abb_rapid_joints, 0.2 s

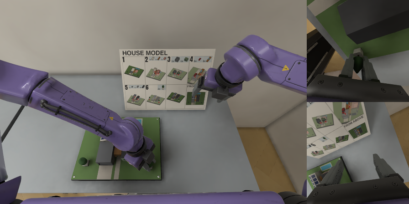R joints 112 66 86 132 60 106 48, 424 -200 1043, 28 4 -96, -25 -96 -11, 80. L joints 118 23 52 137 -67 -41 -18, 237 11 865, -20 -28 -94, 82 -57 -1, 24. Torso joints 729. Base. Head -1 55. Camera 122 -2 1435, 57 -1 -82, -3 -100 0
T_ROB_R: MoveAbsJ [112.5,66.3,85.8,131.7,60.2,105.5,47.6], vmax, fine, tool0;
T_ROB_R: g_MoveTo 80.4;
T_ROB_L: MoveAbsJ [118.5,22.5,51.6,137.1,-67.1,-40.8,-17.7], vmax, fine, tool0;
T_ROB_L: g_MoveTo 24.5;
Set_torso [729.3];
Set_base [0.0,0.0,0.0];
Set_head [-1.4,54.9];

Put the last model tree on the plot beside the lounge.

T_ROB_L: MoveAbsJ [118.2,22.1,51.4,136.9,-67.8,-40.4,-17.4], vmax, fine, tool0;
T_ROB_L: g_MoveTo 14.7;
